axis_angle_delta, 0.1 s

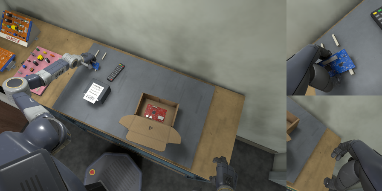R 483 -287 1134, 12 6 -99, 90 42 14, 52, tips 15 13 125, 24 80 125, 7 80 125, -10 41 66, -22 39 60. L 434 622 890, 0 0 -100, -91 -42 0, 16, tips 16 -33 122, 23 -64 125, 6 -63 124, -10 -40 60, -21 -40 54. Base. Camera 260 -92 1949, 25 28 -93, 75 -66 0

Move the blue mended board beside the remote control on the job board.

right position: 0.0 0.0 0.0; gripper: 5.2; thumb: 0.0 0.0 0.0; index: 0.0 0.0 0.0; middle: 0.0 0.0 0.0; ring: 0.0 0.0 0.0; little: 0.0 0.0 0.0
left position: 0.1 0.0 0.0; rotation: -0.25 -0.62 -0.74 0.3; gripper: 2.2; thumb: -0.1 0.6 0.2; index: 0.1 -0.7 0.0; middle: 0.0 -0.8 0.0; ring: 0.0 0.0 0.0; little: 0.0 0.0 0.0
base: 0.0 0.0 0.0
